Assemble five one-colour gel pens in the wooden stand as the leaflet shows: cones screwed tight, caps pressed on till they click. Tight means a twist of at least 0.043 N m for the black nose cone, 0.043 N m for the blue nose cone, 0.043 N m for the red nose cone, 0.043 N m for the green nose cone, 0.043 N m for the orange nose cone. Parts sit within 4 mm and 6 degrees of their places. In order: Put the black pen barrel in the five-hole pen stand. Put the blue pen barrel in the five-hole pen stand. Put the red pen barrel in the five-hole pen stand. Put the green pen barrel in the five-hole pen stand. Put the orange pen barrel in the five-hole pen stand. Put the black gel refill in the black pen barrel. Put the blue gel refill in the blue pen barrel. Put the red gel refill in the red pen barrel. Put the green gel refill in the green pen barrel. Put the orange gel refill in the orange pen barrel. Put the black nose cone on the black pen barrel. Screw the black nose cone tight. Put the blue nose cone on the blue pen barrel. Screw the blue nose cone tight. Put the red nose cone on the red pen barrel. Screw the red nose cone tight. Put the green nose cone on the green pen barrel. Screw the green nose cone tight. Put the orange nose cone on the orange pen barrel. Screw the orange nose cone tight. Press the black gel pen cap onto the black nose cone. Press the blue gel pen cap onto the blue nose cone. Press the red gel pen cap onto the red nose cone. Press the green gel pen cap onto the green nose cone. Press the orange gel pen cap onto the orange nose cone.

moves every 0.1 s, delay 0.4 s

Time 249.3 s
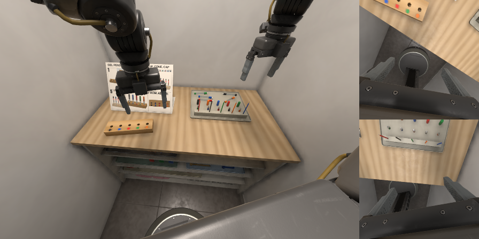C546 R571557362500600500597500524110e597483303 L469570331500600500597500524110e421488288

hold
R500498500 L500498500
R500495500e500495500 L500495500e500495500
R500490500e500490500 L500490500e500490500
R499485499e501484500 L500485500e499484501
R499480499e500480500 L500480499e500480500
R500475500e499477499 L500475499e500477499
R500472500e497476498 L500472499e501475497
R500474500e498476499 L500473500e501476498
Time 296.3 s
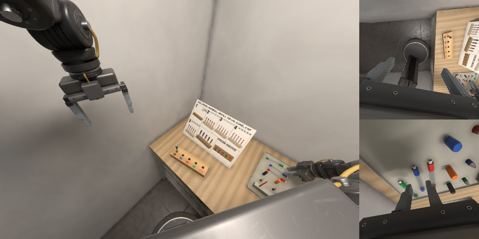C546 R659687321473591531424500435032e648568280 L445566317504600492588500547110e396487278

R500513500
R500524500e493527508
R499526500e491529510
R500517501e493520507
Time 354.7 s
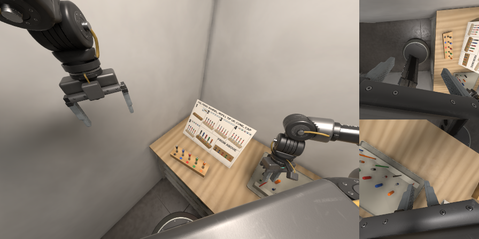C546 R606653297503597474401499488025e649558283 L445566317504600492588500547110e396487278

R520521491509477505500
R512522495507483504500
R505514499504491503500
hold
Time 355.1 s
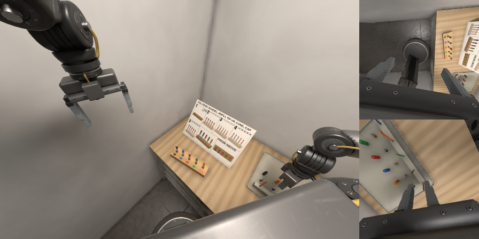C546 R618655292505599490410500456025e652549269 L445566317504600492588500547110e396487278

R499500500500499500500
R499500500
hold
R500507500
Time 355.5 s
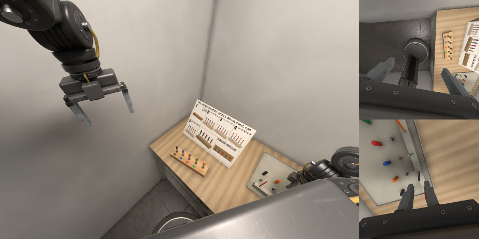C546 R624663290500600500424500435025e653545262 L445566317504600492588500547110e396487278

R499519499
R499525500
R500521500
R500512499
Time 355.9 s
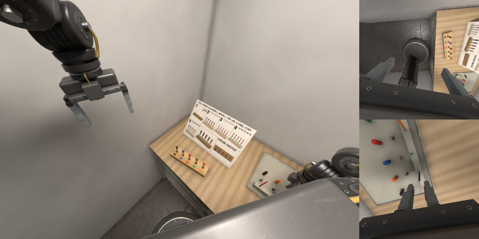C546 R624663290500600500425500434025e653545263 L445566317504600492588500547110e396487278

hold
R500500499
hold
R500500500500500500475
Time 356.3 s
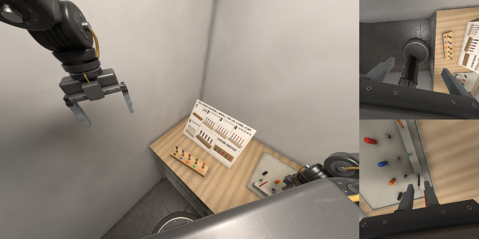C546 R623671290500600500425500434025e652550268 L445566317504600492588500547110e396487278

hold
hold
hold
hold
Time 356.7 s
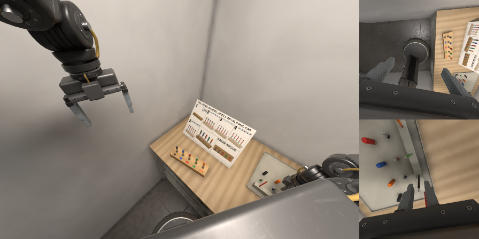C546 R624672290500600500425500434025e652550269 L445566317504600492588500547110e396487279

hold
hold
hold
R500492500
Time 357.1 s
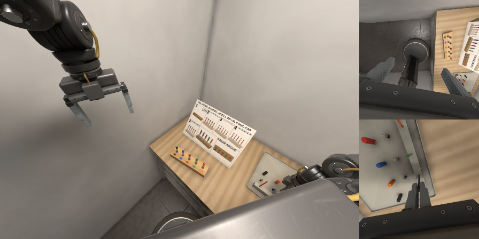C546 R624672290500600500425500434004e652550269 L445566317504600492588500547110e396487278

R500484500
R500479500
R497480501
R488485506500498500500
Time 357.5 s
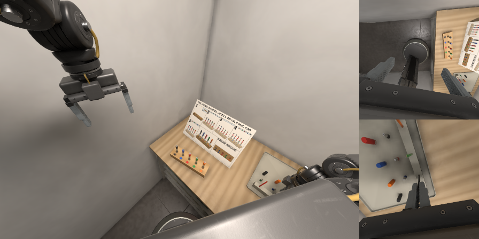C546 R624672289500600500425500434004e652550268 L445566317504600492588500547110e396487278

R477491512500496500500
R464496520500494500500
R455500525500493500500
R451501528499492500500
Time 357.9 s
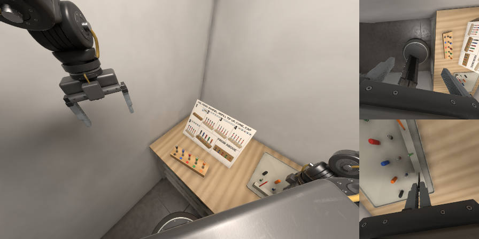C546 R623664290500600500425500434005e653546265 L445566317504600492588500547110e396487279

R451501529499492500500
R451499530500492500500
R451498529500492500500
R452496529500491499500e469526556
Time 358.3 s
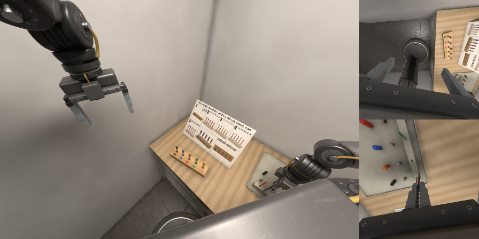C546 R608662298500600501431500428004e650556278 L445566317504600492588500547110e396487278

R453495529500491499500e464520556
R453493530500491500500e460510554
R452492529500492500500e457498554
R453489529500492500500e452486553
